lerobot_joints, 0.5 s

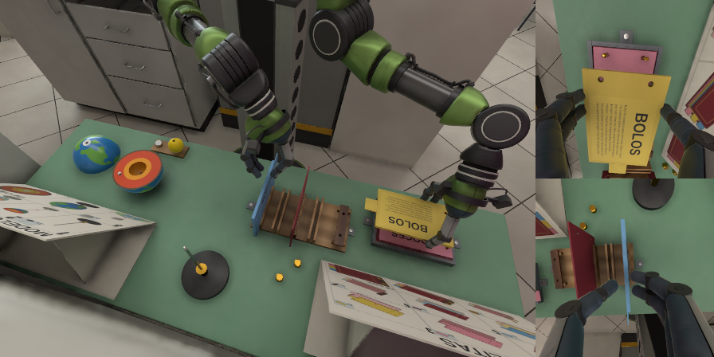R joints -57 13 85 22 -61 126, 374 253 154, 23 6 -97, 19 -98 -2, 17, tips 0 -18 145, 12 16 146, -12 17 146. L joints 71 6 84 39 -73 112, 291 623 84, 3 -3 -100, 99 16 2, 98, tips 0 56 145, 12 -59 146, -12 -59 146. Torso joints 835. Base. Camera 684 419 653, -49 -26 -83, -45 89 -1
{"right_j1.pos": -56.7, "right_j2.pos": 12.8, "right_j3.pos": 85.2, "right_j4.pos": 22.3, "right_j5.pos": -60.5, "right_j6.pos": 126.1, "right_grip.pos": 14, "right_thumb_x.pos": 0.0, "right_thumb_y.pos": -17.8, "right_thumb_z.pos": 145.4, "right_index_x.pos": 11.5, "right_index_y.pos": 16.3, "right_index_z.pos": 146.2, "right_middle_x.pos": -11.5, "right_middle_y.pos": 16.7, "right_middle_z.pos": 146.4, "left_j1.pos": 71.3, "left_j2.pos": 5.8, "left_j3.pos": 83.6, "left_j4.pos": 38.6, "left_j5.pos": -72.8, "left_j6.pos": 112.0, "left_grip.pos": 78, "left_thumb_x.pos": 0.0, "left_thumb_y.pos": 56.2, "left_thumb_z.pos": 145.0, "left_index_x.pos": 11.5, "left_index_y.pos": -58.7, "left_index_z.pos": 146.4, "left_middle_x.pos": -11.5, "left_middle_y.pos": -58.8, "left_middle_z.pos": 146.5, "t1.pos": 835.3, "forward.pos": 0.0, "left.pos": 0.0, "turn_left.pos": 0.0}

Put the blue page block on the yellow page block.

{"right_j1.pos": -57.7, "right_j2.pos": 12.2, "right_j3.pos": 84.9, "right_j4.pos": 19.6, "right_j5.pos": -59.1, "right_j6.pos": 127.7, "right_grip.pos": 14, "right_thumb_x.pos": 0.0, "right_thumb_y.pos": -18.2, "right_thumb_z.pos": 144.7, "right_index_x.pos": 11.5, "right_index_y.pos": 15.8, "right_index_z.pos": 145.7, "right_middle_x.pos": -11.5, "right_middle_y.pos": 17.4, "right_middle_z.pos": 146.2, "left_j1.pos": 71.0, "left_j2.pos": 6.2, "left_j3.pos": 81.8, "left_j4.pos": 37.0, "left_j5.pos": -70.4, "left_j6.pos": 111.7, "left_grip.pos": 66, "left_thumb_x.pos": 0.0, "left_thumb_y.pos": 28.0, "left_thumb_z.pos": 144.1, "left_index_x.pos": 11.5, "left_index_y.pos": -35.2, "left_index_z.pos": 147.4, "left_middle_x.pos": -11.5, "left_middle_y.pos": -36.8, "left_middle_z.pos": 147.5, "t1.pos": 835.4, "forward.pos": 0.0, "left.pos": -0.1, "turn_left.pos": 0.0}
